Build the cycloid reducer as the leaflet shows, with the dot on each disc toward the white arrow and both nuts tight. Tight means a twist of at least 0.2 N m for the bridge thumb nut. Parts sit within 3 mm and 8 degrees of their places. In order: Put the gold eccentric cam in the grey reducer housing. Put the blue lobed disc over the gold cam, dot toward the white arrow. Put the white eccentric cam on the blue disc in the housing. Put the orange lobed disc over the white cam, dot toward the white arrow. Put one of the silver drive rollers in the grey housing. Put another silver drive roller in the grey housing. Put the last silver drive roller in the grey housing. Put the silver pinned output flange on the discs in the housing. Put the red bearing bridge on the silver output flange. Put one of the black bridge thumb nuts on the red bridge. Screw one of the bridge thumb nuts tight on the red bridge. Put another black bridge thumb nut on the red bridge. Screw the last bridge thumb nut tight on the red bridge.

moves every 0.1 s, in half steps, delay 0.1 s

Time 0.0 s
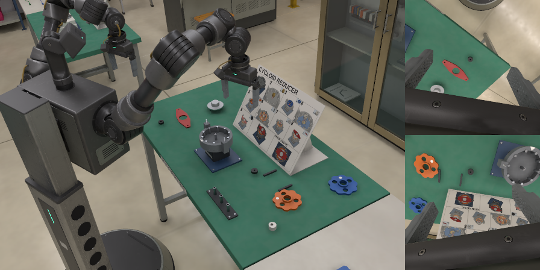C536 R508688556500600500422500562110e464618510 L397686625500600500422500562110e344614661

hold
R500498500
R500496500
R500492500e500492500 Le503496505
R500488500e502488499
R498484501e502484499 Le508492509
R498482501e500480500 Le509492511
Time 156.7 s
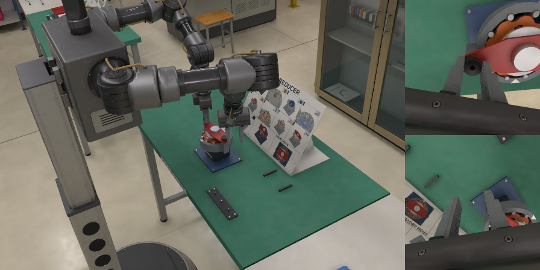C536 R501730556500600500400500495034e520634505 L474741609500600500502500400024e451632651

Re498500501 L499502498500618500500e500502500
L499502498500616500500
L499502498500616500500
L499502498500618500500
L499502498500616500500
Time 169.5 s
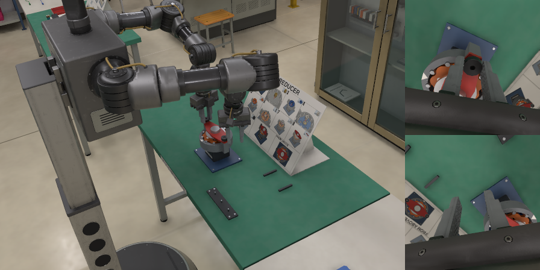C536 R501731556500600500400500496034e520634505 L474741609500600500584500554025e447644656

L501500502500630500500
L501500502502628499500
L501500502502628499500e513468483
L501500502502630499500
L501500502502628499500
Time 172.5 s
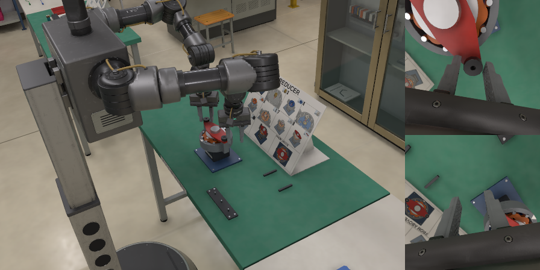C536 R501731556500600500400500496034e520634505 L474741610500600500401500511033e450635652

L500500500500378500500
L499500498500378500500
L500500500502376499500e491524508
L500500500500376500500
L500500500500378500500
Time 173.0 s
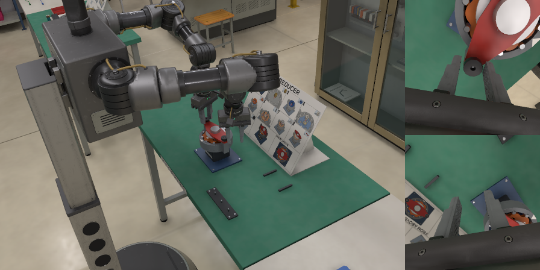C536 R501731556500600500400500496034e520634505 L474742610500600500443500418033e448643655

L497502499500378500500
L500500500500378500500e495516503
L500500500500378500500e502498499
L500500500500378500500
L499498498500378500500e502496499
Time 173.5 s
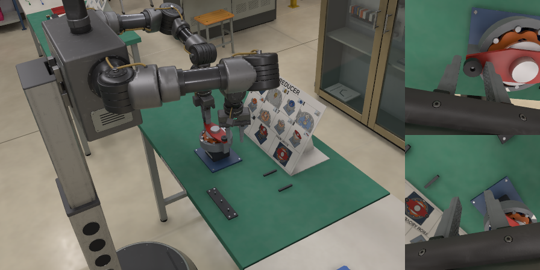C536 R501731556500600500400500495034e520634505 L474742610500600500554500416033e446647657

L500498500500376500500
L500500500500378500500e504494495
L498502501500378500500e502494499
L500500500500378500500e502496499
L499500498498378501500e502496499
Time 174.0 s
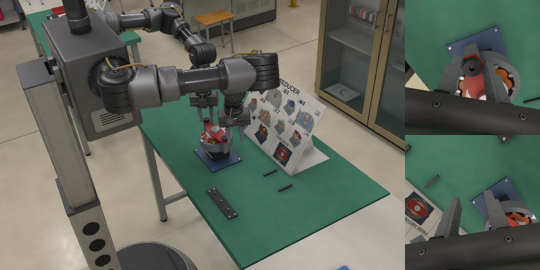C536 R501730556500600500400500496034e520634505 L474742610500600500600500498033e446647657

L500498500498376501500
L500498500500378500500e500500500
L498500501500378500500e500500500
L500500500500378500500
L500500500498392501500e498506501
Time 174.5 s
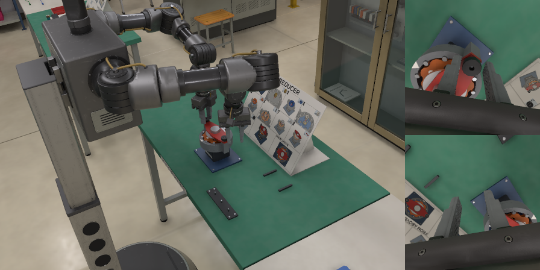C536 R501731556500600500400500496034e520634505 L474742610500600500550500587033e446647657

L500500500498430501500
L500500500500464500467e503490498
hold
hold
hold
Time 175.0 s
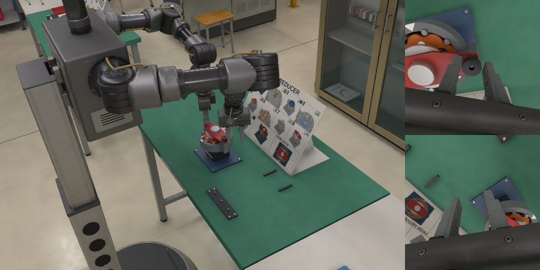C536 R501730556500600500400500496034e520634505 L474742610500600500496500600026e446647657

hold
hold
L501498502500516500500
L501498502500558500500
L500498500500598500500
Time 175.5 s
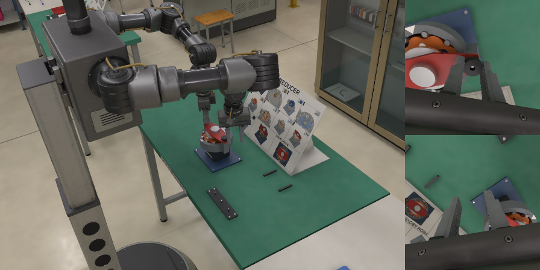C536 R501731556500600500400500496034e520634505 L474742609500600500505500600024e446647657

L501498502500616500500e511470491
L501498502500618500500
L501498502502618499500
L501498502502616499500
L501498502502616499500e510470486
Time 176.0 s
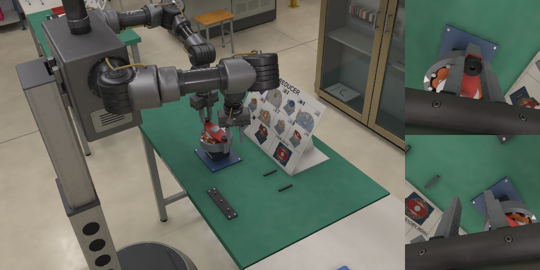C536 R501731556500600500400500496034e520634505 L474742609500600500587500549024e448641655

L501498502502616499500
L501498502502616499500
L501498502500616500500e511470484
L501498502500618500500e505484492
L501498502499620498500
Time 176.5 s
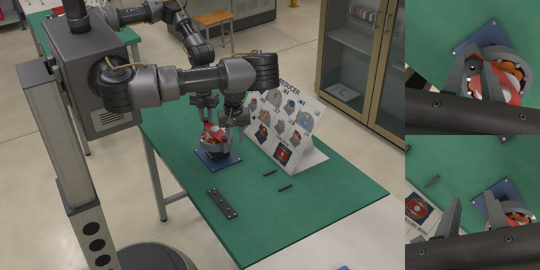C536 R501731556500600500400500495034e520634505 L474742609499600500587501451024e451634651

L501498502499616498500e500496500
L501498502499618498500e502496499
L501498502499618498500e499502503
L501498502499616498500e498500504
L501498502499618498500e496500505
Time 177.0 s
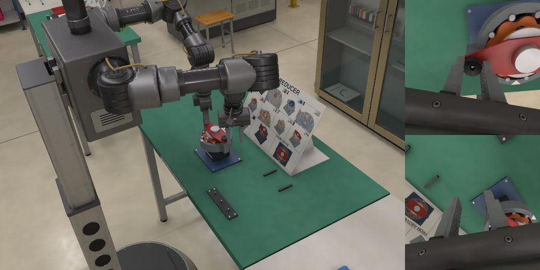C536 R501731556500600500400500496034e520634505 L474742610500600500503500400024e451633651

L501498502499618498500e499500503
L501498502500618500500e498502501
L501498502500618500500e497502502
L501498502500616500500
L500498500500618500500e501498497
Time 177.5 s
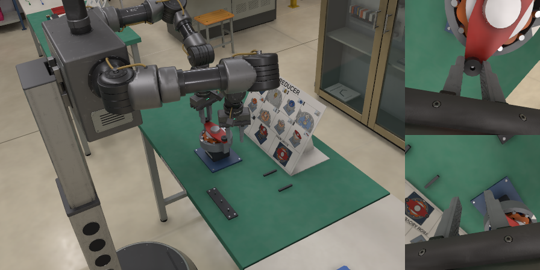C536 R501731556500600500400500496034e520634505 L474742610500600500416500446024e451634651

L500498500500618500500
L500498500500618500500
L500498500500618500500
L500498500500600500500e500500500
L500498500500558500500
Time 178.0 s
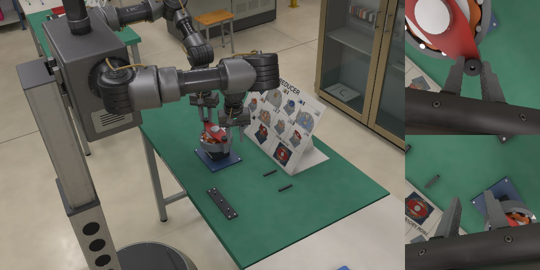C536 R501731556500600500400500496034e520634505 L474742610500600500410500544024e452631649

hold
hold
L500498500500500500500
L500498500500500500514
L500498500500500500509
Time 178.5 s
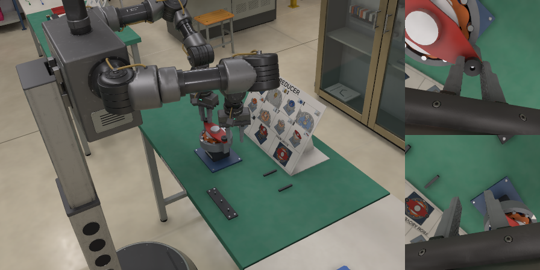C536 R501731556500600500400500496034e520634505 L474742610500600500418500558027e451632650

hold
hold
L500500500500498500500
L500500500500462500500
L500500500500416500500
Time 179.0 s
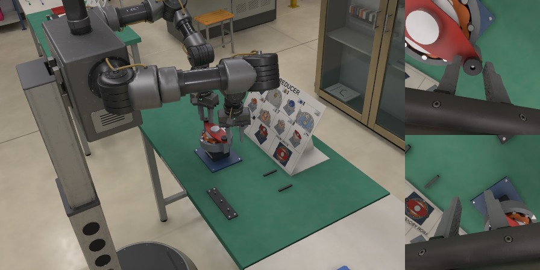C536 R501731556500600500400500496034e520634505 L474742610500600500413500550033e451632650

L498500501500386500500
L498500501500378500500
L500500500500376500500
L500500500500378500500
L500502500500378500500e490526511
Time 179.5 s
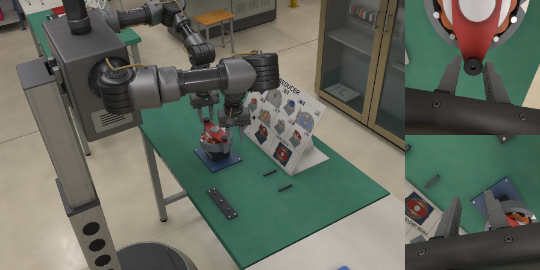C536 R501731556500600500400500496034e520634505 L474742610500600500408500461033e449638654

L500500500500378500500
L498500501500378500500
L498500501500378500500
L500500500500378500500
L500500500500376500500e496524500
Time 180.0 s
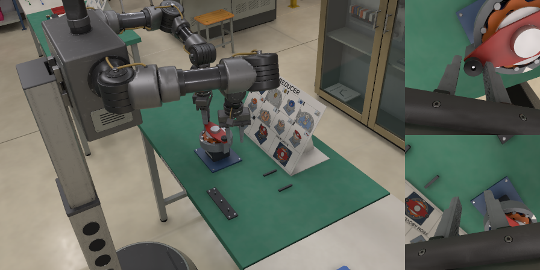C536 R501731556500600500400500496034e520634505 L474742610500600499491499400033e446645656

L500500500502378499500e502502496
L499500498500378500500e504498495
L499500498500378500500e504496495
L500500500498376501500e500500500
L500498500500378500500e498504501
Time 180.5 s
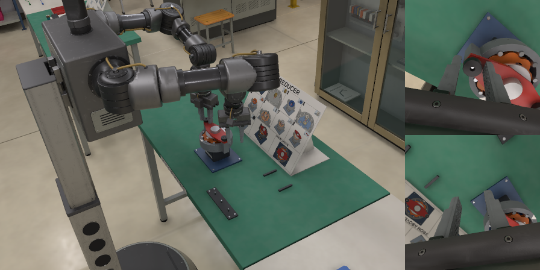C536 R501731556500600500400500496034e520634505 L474742610500600500584500445033e446647657

L500500500500378500500e500500500
L500500500500378500500e500502500
L500500500500376500500e502494499
L500500500498378501500e500500500
L500500500498378501500e500500500
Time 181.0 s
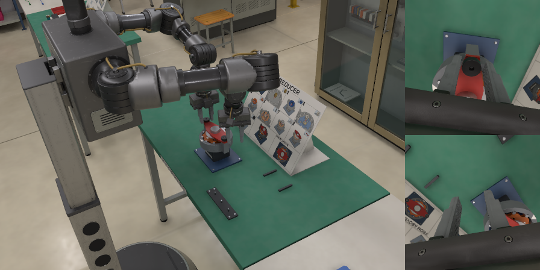C536 R501730556500600500400500496034e520634505 L474742610500600500588500548033e446647657

L498500501500378500500e500500500
L498498501500380500500
L499500498500410500500
L500500500500448500467
L502500499500480500500
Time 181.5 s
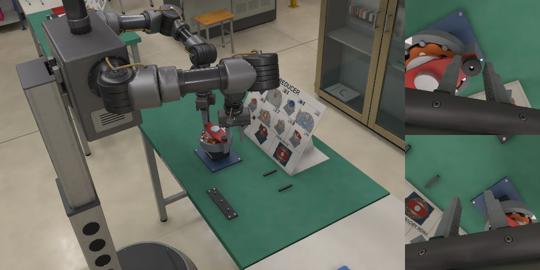C536 R501731556500600500400500496034e520634505 L474742610500600500514500599033e445649657

L500500500
hold
L498500501500504500500
L498500501500538500500e505486497
L498500501500584500500
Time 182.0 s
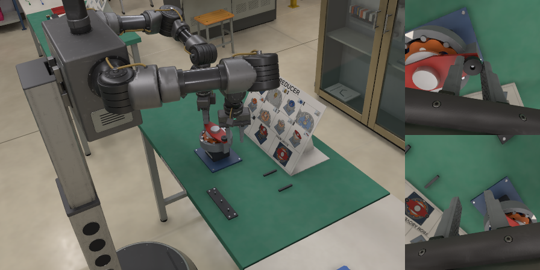C536 R501731556500600500400500496034e520634505 L474742609500600500512500599026e445650657

L498500501500616500500
L499500503500624500500
L499500503500624500500e511472491
L499500503500622500500
L499500503500622500500
